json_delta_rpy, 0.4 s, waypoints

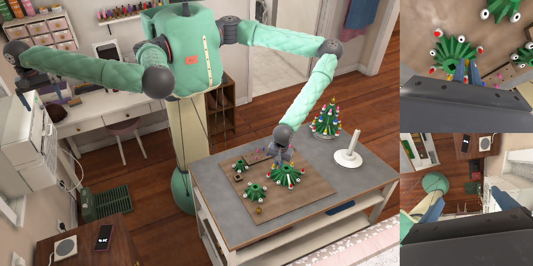R 290 -752 1393, 0 0 -100, 0 -100 0, 110. L 713 113 903, -1 0 -100, -88 -48 1, 10. Base. Camera 1425 -605 1977, -70 31 -65, 47 88 -9

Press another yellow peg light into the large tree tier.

{"right": {"position": {"x": 0.9, "y": -0.3, "z": -0.5}, "rotation": {"roll": 0.0, "pitch": -0.1, "yaw": 0.0}}, "left": {"position": {"x": 34.6, "y": -17.8, "z": -25.1}, "rotation": {"roll": 0.0, "pitch": -0.2, "yaw": 0.1}, "grip": 0.00}, "base": {"forward": -0.3, "left": 0.5, "turn_left": 0.0}}
